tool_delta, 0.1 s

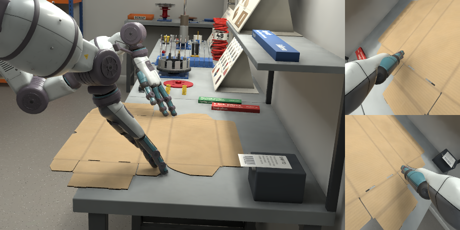R -132 449 1041, -31 95 -11, 89 32 32, 34, tips 72 128 91, 37 174 124, 6 189 126. L -103 451 1616, -29 95 14, -86 -32 39, 33, tips 72 -128 92, 37 -171 127, 6 -190 125. Base. Camera 1221, 1 29 96, 100 -4 0

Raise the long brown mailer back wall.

R503493504502500500499i500503495m501497503 L504509506497501501498t500500501i501494492m502505506 B500500500
